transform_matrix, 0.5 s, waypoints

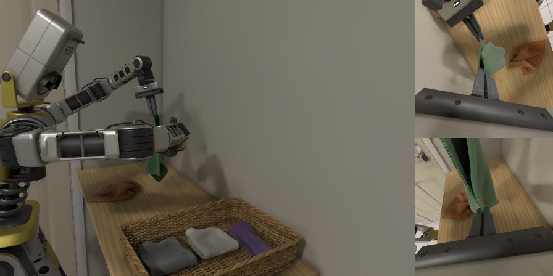R 496 26 233, -1 84 -55, 100 2 2, 3. L 480 120 386, 18 -19 -97, -76 59 -26, 3. Base. Camera 181 -1028 532, 43 88 -21, 90 -43 4
right matrix: -0.024 1.000 -0.009 0.496 0.548 0.021 0.836 0.026 0.836 0.015 -0.549 0.233; gripper: 0.003
left matrix: -0.621 -0.762 0.184 0.480 -0.783 0.593 -0.186 0.120 0.033 -0.260 -0.965 0.386; gripper: 0.003
base: 0.000 0.000 0.000

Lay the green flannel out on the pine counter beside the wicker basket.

right matrix: -0.047 0.999 0.021 0.505 0.642 0.014 0.766 0.002 0.765 0.050 -0.642 0.244; gripper: 0.000
left matrix: -0.813 -0.560 0.161 0.490 -0.581 0.798 -0.158 0.114 -0.040 -0.222 -0.974 0.383; gripper: 0.000
